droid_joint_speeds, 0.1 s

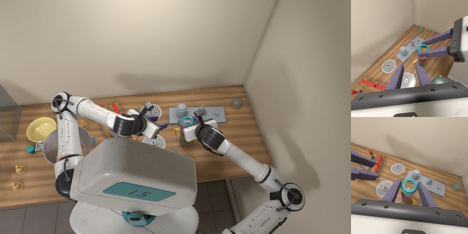R joints 88 32 -76 116 -115 64 40, 503 38 215, 50 55 -67, 73 -68 -1, 58. L joints 93 45 -62 139 -108 100 75, 427 128 252, 65 -15 -74, -22 -98 0, 41. Torso joints 361. Base. Camera -54 -142 1139, 50 21 -84, 44 -90 3

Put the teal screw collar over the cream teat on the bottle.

[-0.17, 0.02, -0.09, 0.02, -0.20, -0.11, 0.02, 0.57, 0.00, 0.00, 0.00, 0.00, 0.00, 0.00, 0.00, 0.68, 0.001, 0.000, 0.000, 0.00]
